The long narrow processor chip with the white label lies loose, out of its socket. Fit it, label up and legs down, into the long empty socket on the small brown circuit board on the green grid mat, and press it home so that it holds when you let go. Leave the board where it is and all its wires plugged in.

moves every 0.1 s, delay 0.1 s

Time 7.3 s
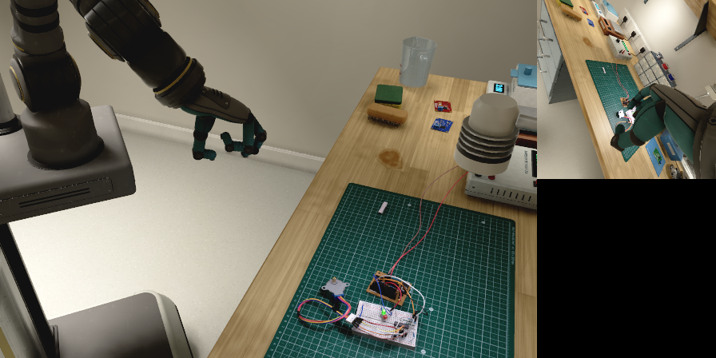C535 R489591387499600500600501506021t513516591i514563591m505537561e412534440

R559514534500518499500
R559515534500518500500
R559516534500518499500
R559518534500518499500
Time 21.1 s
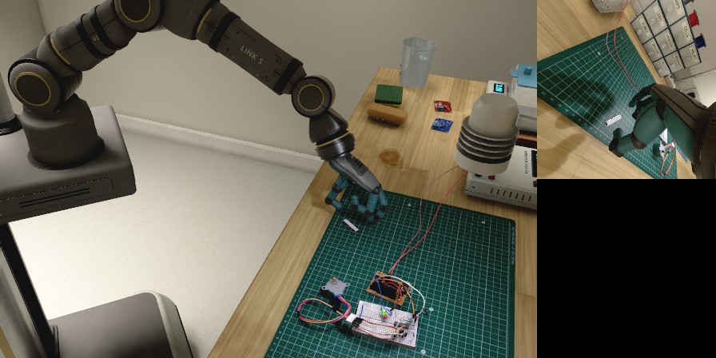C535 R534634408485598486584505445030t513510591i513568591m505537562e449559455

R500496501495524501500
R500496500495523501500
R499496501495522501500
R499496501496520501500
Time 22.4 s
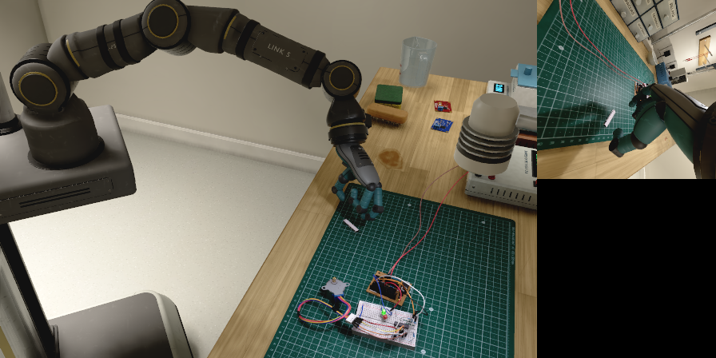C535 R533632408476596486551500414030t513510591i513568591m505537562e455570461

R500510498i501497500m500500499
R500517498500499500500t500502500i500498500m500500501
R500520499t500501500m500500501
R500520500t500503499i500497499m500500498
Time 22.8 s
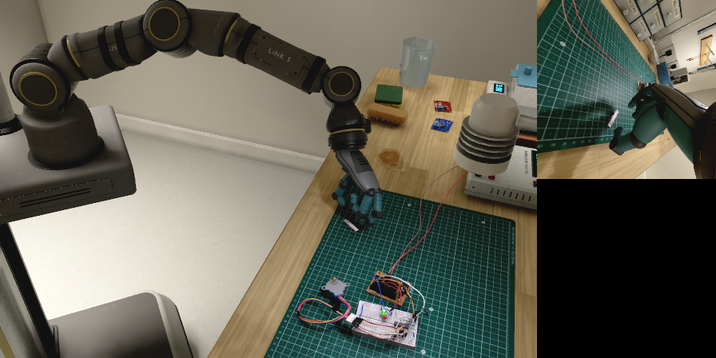C535 R533636408476596486552500414026t513513591i513566591m505536562e456572461

R501516501t500501500i500499500m499500500
R500511500t500502500i500497500m500500498
R500506500t500499500i500500501m500500501
hold
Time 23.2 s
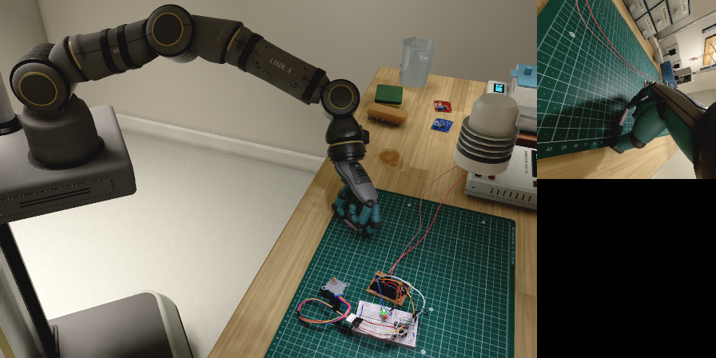C535 R533640408476596486552500415023t513514590i513564591m505537561e457574461

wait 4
R500500500t501504500i501495500
R500499500
hold
Rt500503500i500495500
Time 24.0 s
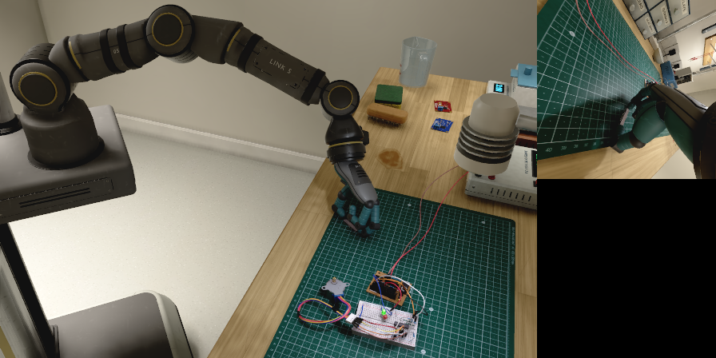C535 R533640408476596486552500415019t514517590i514561591m505537562e457574461

Rt500498500i500499500
Rt499500500i500498500m500500499
Ri500498499m500500497
Rt500503499i500497499
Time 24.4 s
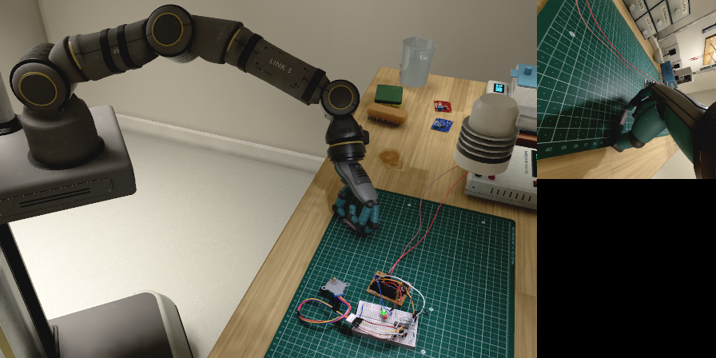C535 R533640408476596486552500415019t513516590i514559591m505537561e457574461

Rm500500497
Ri501496499m500500497
hold
R500498500m500500498
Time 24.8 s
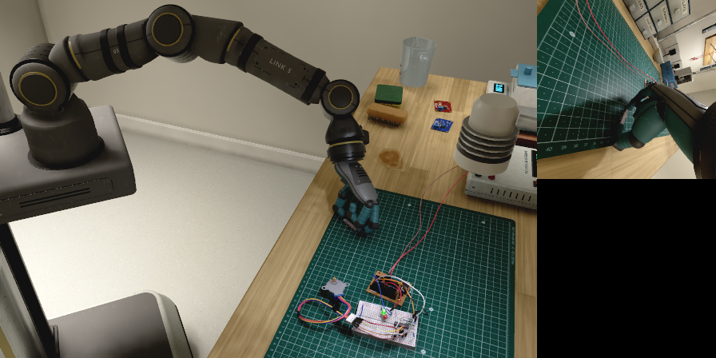C535 R533640408476596486552500415019t514517590i514560591m505537557e457574461

R500497500
R500495500
R500492500t500501500i500496499
R500489500
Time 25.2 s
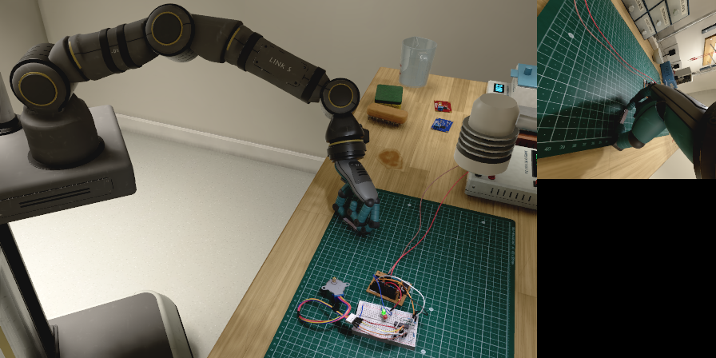C535 R533639408476596486552500415018t514517591i514560592m505537556e456573461

R500485500
R501481499500499500500m500500501
R501474495499496500500
R503468488498493500500
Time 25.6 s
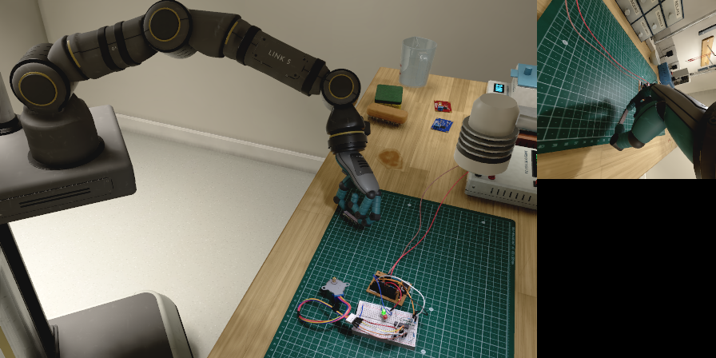C535 R533633408476596485553500415018t514517591i514559592m505537557e456571460

R504465478497488499500
R507466467497484499500
R508472458496481499500
R510480451496480499500
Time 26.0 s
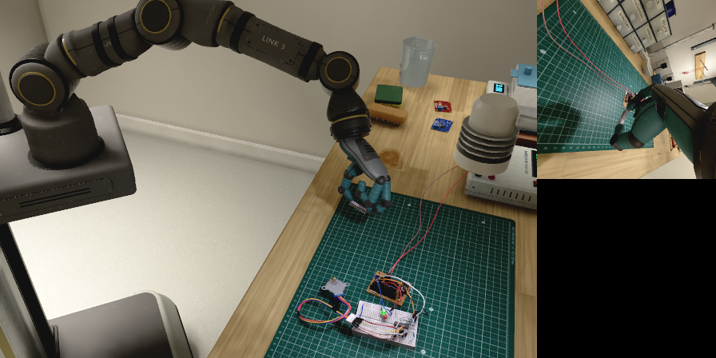C535 R535623399480596479565497424018t514517591i514559592m505537557e454566456

R511489448496479499500
R511498446496480499500
R510506449496482498500
R508514455497485498500
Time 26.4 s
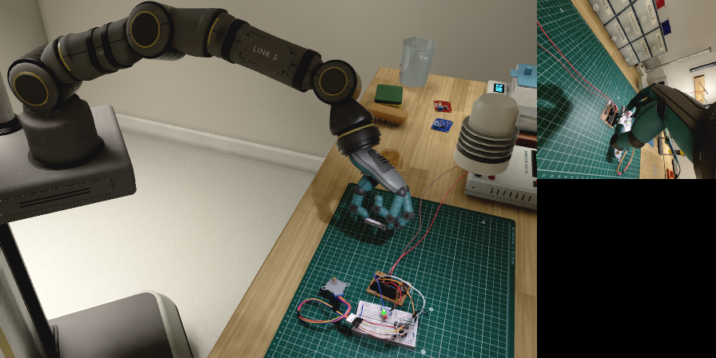C535 R539621382486595471580494441019t514517591i514559592m505537557e453570444

R506520466498489499500t500502499
R504522478t499502499
R503519488
R502514495
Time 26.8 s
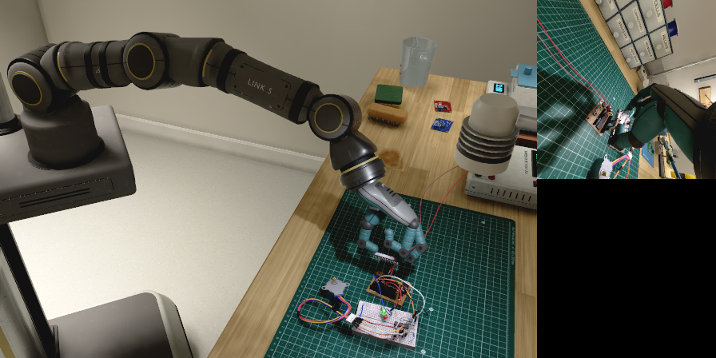C535 R541627373490594469586492449018t514517591i514559592m505537557e453578436

R501508498499500499500
hold
hold
hold
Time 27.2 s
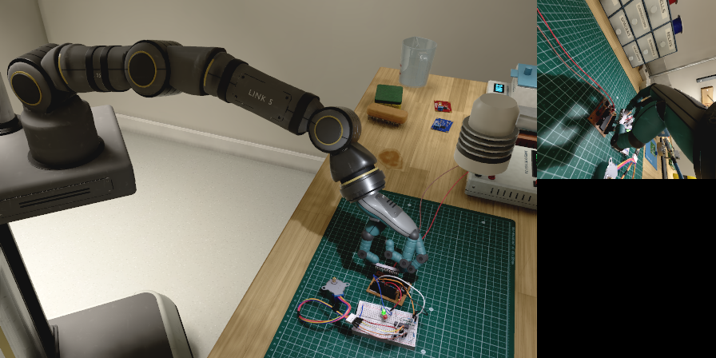C535 R541629372490594468585491449018t513517591i514559592m505537557e453579436

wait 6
R500503501501501500500
R499508501502502500500
R499512501503503501500
R499515500502503501500
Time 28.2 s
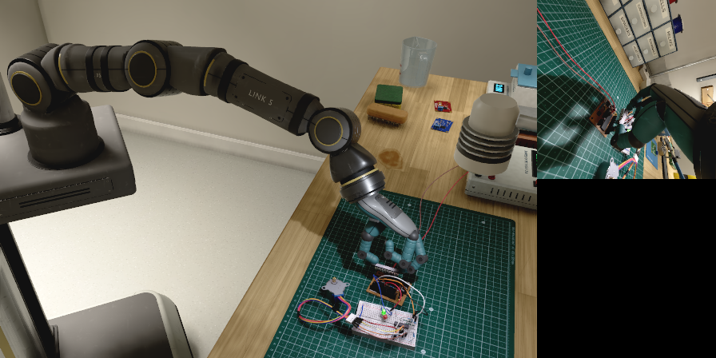C535 R541631372490595469585492448018t513517591i514559592m505537557e453580436

R500514500
R500511500501501500500
R500508500
hold
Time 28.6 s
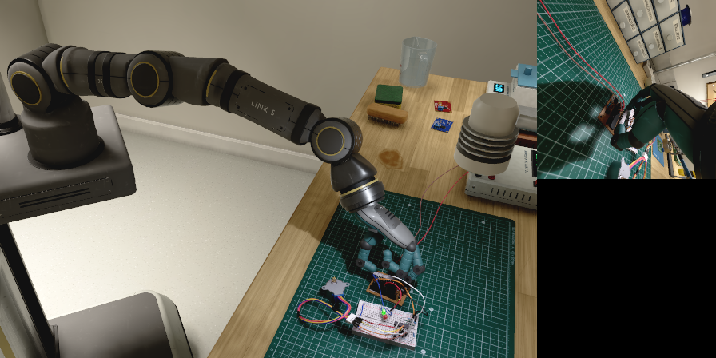C535 R541635372489595471584493446018t513517591i514559592m505537557e454584435

hold
hold
hold
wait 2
R500501501499500500500
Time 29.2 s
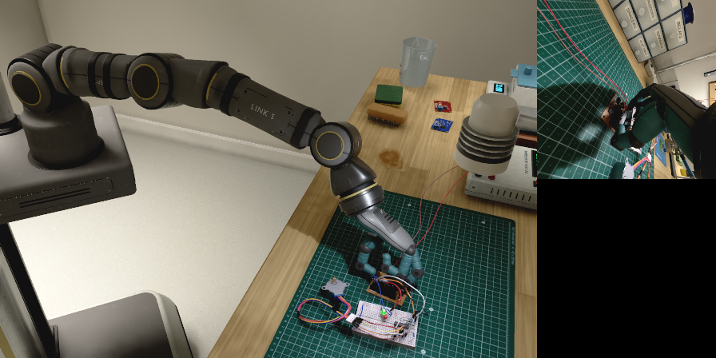C535 R541636372489595471584493446018t513517591i514559592m505537557e454584435

R500502500
R500503500498501501500
R500502500
hold
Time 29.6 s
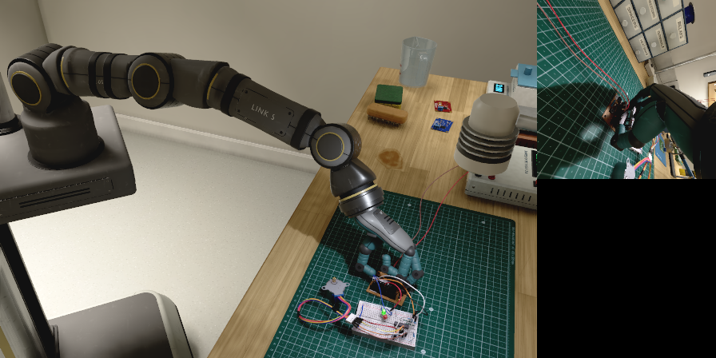C535 R541637372488595470583493445018t513517591i514559592m505537557e454585435

hold
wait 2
R500500499
hold
hold
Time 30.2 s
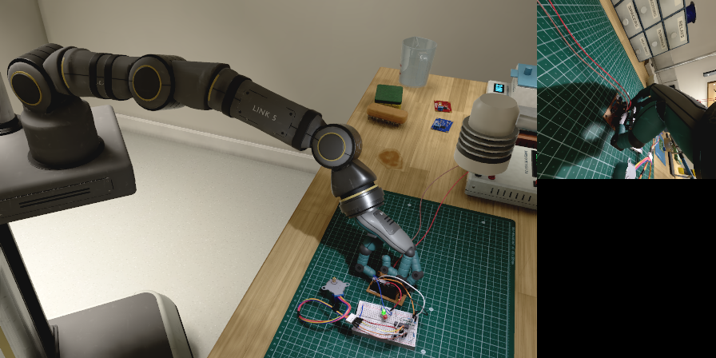C535 R541637372488594470583493445018t513517591i514559592m505537557e454585435

hold
hold
Rt500501499i500498499
Rt500501500i500499500
Rt500499500i500501500
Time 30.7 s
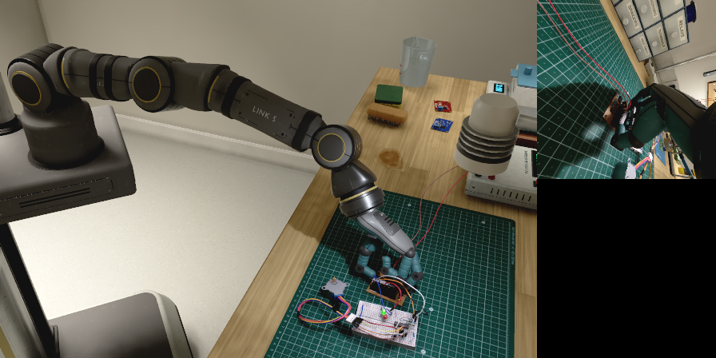C535 R541637372488594470583493445018t513517591i514559592m505537557e454586435

Rt500498500i500502500
Rt500498500i500504500m500500502
Rm500500503
hold
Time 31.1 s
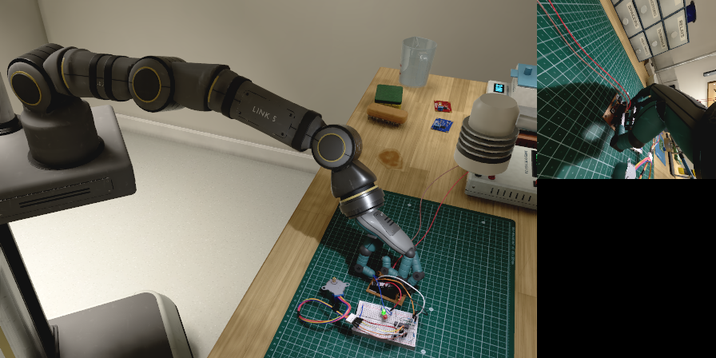C535 R541637372488594470583493445021t513515591i514562592m505537559e454586435

hold
Ri499501500
hold
hold
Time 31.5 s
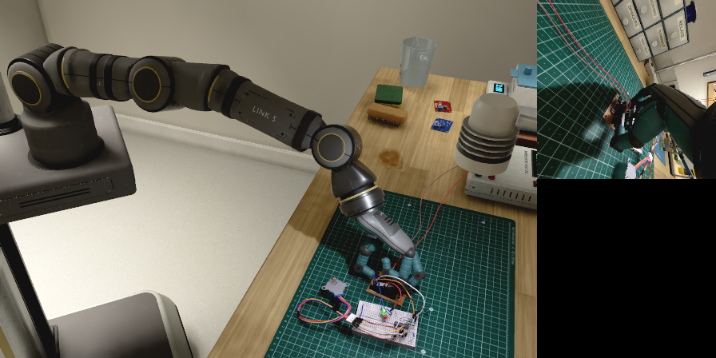C535 R541637372488594470583493445022t514515591i513563592m505537560e454586435

hold
R498498501
R497496502
R497491502
R498487502500500499500m500500501
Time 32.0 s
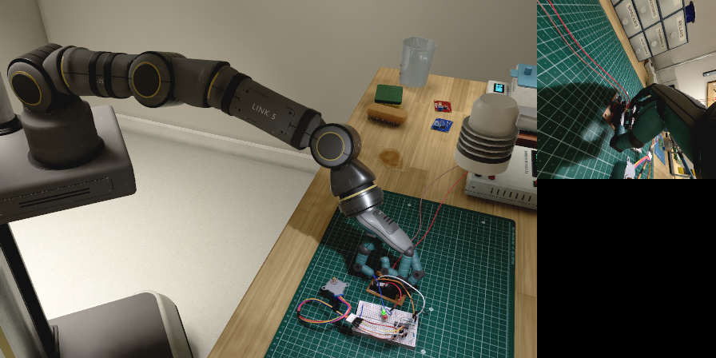C535 R540636372488595470583493445022t514515591i513563592m505537560e454583436

R499481502499498495500i500499500m500500502
R499479502499497491500
R497479503499496487500
R495482503499496485500
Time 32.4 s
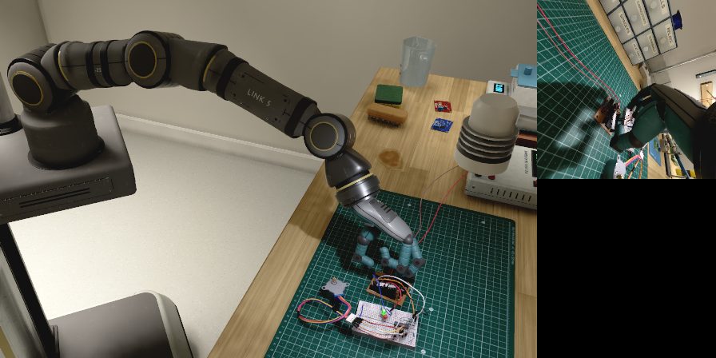C535 R540630373496595469584486447022t513515591i514563592m505537562e453573439

R495485504499496485500
R495488504499497488500
R496490503499498491500
R497493502500499494500
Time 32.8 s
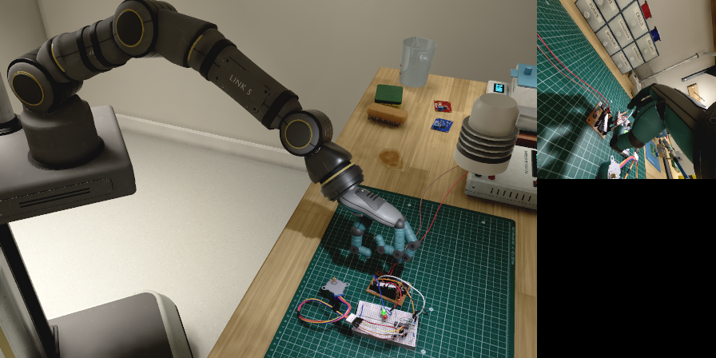C535 R539626374511594468583474451022t513515591i514562592m505537562e449563441

R498495501
R499498501
hold
hold
